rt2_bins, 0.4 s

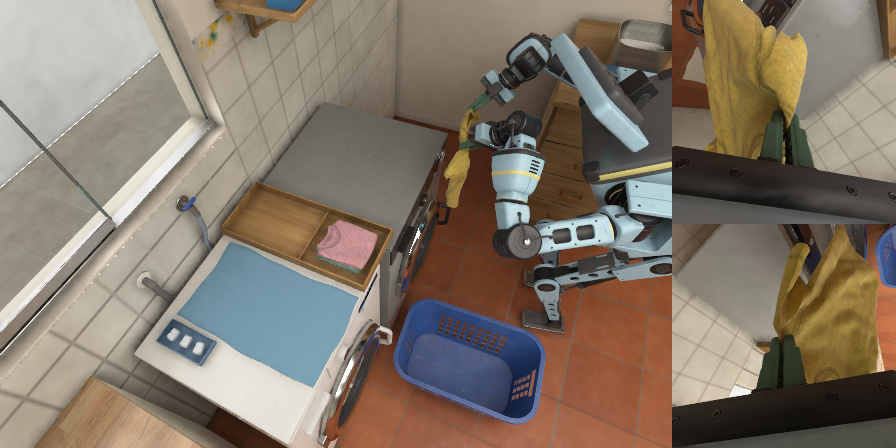R 540 -94 1083, 64 24 -73, -72 50 -47, 2. L 545 92 1084, 64 -26 -73, 77 33 55, 5. Base. Camera 584 1070 2023, 24 -53 -82, -95 -28 -10

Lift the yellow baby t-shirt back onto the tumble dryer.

0 147 128 175 130 103 131 248 147 128 175 126 102 125 239 128 128 128
